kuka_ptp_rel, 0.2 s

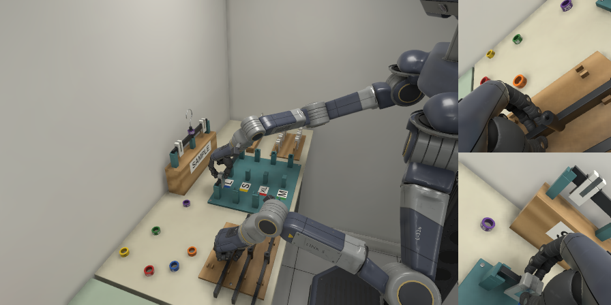R joints -8 67 -63 48 26 -68 54, 654 72 91, 2 1 -100, 100 2 2, 21, tips 15 29 124, 24 65 126, 7 64 125, -10 42 56, -22 42 51. L joints 78 41 -77 94 38 -64 6, 508 353 27, 0 -1 -100, -100 -1 0, 10, tips 15 -34 125, 24 -59 126, 6 -60 126, -10 -40 66, -21 -40 59. Torso joints 590. Base. Camera 309 826 698, 32 -79 -52, -93 -36 -3

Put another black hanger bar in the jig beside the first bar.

R: PTP_REL {A1 -0.36, A2 1.20, A3 0.52, A4 0.01, A5 0.43, A6 -1.88, A7 -0.33}
R: GRIP(30.2)
R: SET_thumb({thumb_x -0.1, thumb_y -2.6, thumb_z -0.1})
R: SET_index({index_x 0.0, index_y 3.8, index_z -0.1})
R: SET_middle({middle_x -0.1, middle_y 2.9, middle_z -0.1})
R: SET_ring({ring_x 0.2, ring_y -0.6, ring_z 4.2})
R: SET_little({little_x -0.6, little_y -0.5, little_z 2.2})
L: GRIP(0.0)
L: SET_thumb({thumb_x 0.1, thumb_y -2.6, thumb_z 0.0})
L: SET_index({index_x 0.0, index_y 2.8, index_z 0.1})
L: SET_middle({middle_x 0.0, middle_y 2.7, middle_z 0.0})
